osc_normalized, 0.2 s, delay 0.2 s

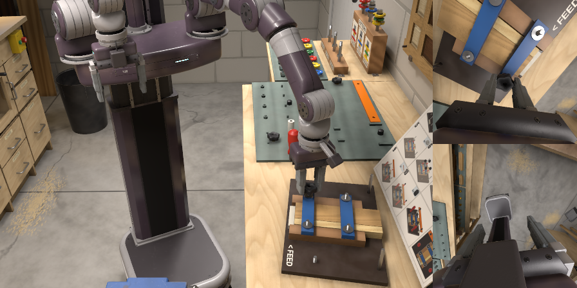R 321 -139 1162, 0 0 -100, 0 -100 0, 94. L 597 232 937, 0 0 -100, -19 -98 0, 35. Base. Camera 1322 -286 1630, -78 30 -54, 39 92 -4

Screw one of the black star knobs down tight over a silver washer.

[-0.002, 0.001, 0.001, 0.000, 0.000, 0.000, -1.00, -0.001, 0.000, -0.010, 0.000, 0.000, 0.000, 0.47, 0.000, 0.000, 0.000]
